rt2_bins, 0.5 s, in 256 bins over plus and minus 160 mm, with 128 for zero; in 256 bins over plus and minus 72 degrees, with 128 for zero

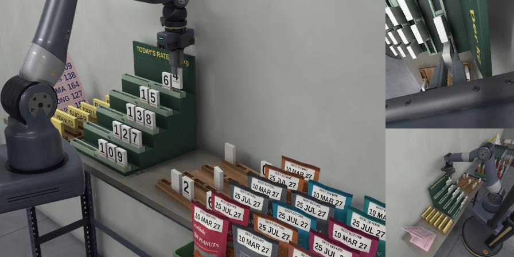R 530 134 272, 0 0 -100, 96 29 0, 11. Base. Camera -165 -1448 762, 40 84 -37, 90 -43 -2

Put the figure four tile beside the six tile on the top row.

0 128 128 125 128 128 128 255 128 128 128
